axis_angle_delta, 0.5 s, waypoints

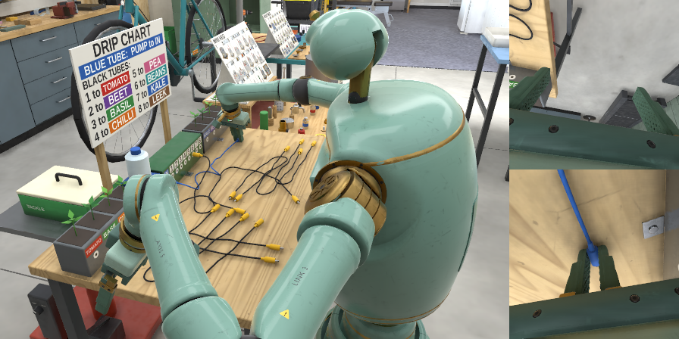R 580 -559 14, -5 -30 -95, 99 -17 0, 13. L 458 360 166, 43 -1 -90, 0 100 -1, 110. Base. Camera 63 799 692, 28 -83 -49, -95 -31 -2

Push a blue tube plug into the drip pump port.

right position: 0.0 3.2 6.0; rotation: 0.00 -0.03 1.00 5.8; gripper: 0.0
left position: 0.0 0.0 0.0; rotation: 0.23 0.44 0.87 0.4
base: 0.0 0.0 0.0
